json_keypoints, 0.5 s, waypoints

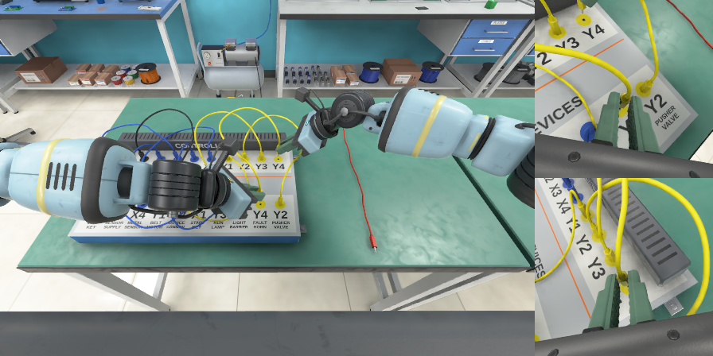R 608 -41 942, 23 65 -73, 94 -34 -1, 11. L 453 24 946, 44 -54 -72, -76 -65 2, 11. Base. Head 0 51. Camera 159 0 1366, 63 0 -78, 0 -100 0
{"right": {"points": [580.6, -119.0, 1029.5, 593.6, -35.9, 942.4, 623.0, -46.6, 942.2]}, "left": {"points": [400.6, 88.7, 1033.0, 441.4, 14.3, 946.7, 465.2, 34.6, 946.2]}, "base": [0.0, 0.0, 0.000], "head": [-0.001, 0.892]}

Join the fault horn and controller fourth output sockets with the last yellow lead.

{"right": {"points": [580.5, -118.9, 1024.5, 598.7, -37.8, 937.4, 617.9, -44.8, 937.2]}, "left": {"points": [400.4, 88.7, 1024.5, 445.6, 18.0, 938.1, 460.9, 31.0, 937.8]}, "base": [0.1, 0.0, 0.000]}
